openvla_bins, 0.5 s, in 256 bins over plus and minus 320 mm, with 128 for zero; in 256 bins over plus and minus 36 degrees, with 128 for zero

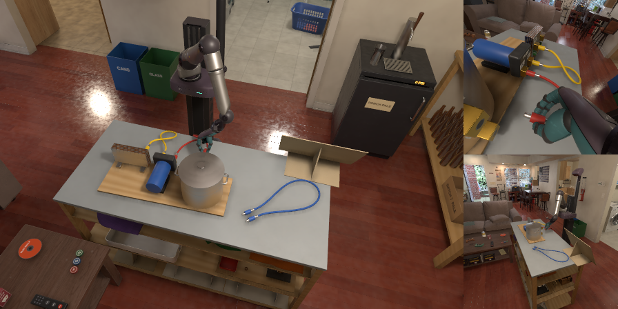R -148 -22 1671, -4 90 43, -95 -17 25, 15, tips 14 31 124, 24 60 125, 7 62 126, -10 43 56, -22 42 51. Base. Camera 1325, 4 -66 -75

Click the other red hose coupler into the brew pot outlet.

136 143 127 128 123 119 1 128 127 129 128 129 128 128 129 128 128 128 128 128 128 128 128 128 128
